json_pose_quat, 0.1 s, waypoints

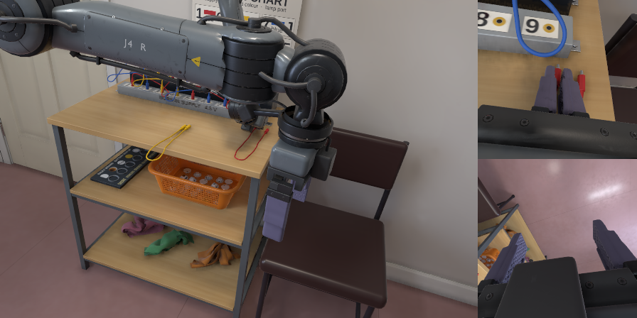R 524 -106 233, 0 0 -100, 0 -100 0, 94. L 209 534 27, -6 81 -59, 100 7 -1, 10. Base. Camera 617 -513 564, -34 78 -52, 89 45 9
{"right": {"position": [0.524, -0.106, 0.233], "rotation": [0.001, 1.000, 0.000, 0.000], "gripper": 0.094}, "left": {"position": [0.209, 0.534, 0.027], "rotation": [0.335, -0.609, -0.651, -0.305], "gripper": 0.010}, "base": [0.000, 0.000, 0.000]}

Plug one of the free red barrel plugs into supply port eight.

{"right": {"position": [0.524, -0.105, 0.233]}, "left": {"position": [0.196, 0.538, 0.067], "rotation": [0.320, -0.759, -0.529, -0.205], "gripper": 0.000}}
